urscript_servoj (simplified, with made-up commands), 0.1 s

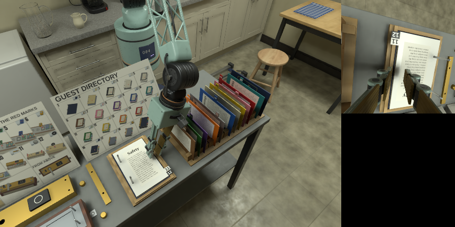R joints 18 54 81 -32 43 6, 901 -407 914, -1 -38 -93, 0 -93 38, 30. Torso joints 155. Base. Camera 1310 -580 1618, -56 36 -74, 57 82 -4
servoj([0.3091, 0.9440, 1.4133, -0.5629, 0.7494, 0.1072])
rq_move(212)
set_torso([0.155])
set_base([0.000, 0.000, 0.0000])

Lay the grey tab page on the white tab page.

servoj([0.3210, 0.9277, 1.4095, -0.5011, 0.7537, 0.0463])
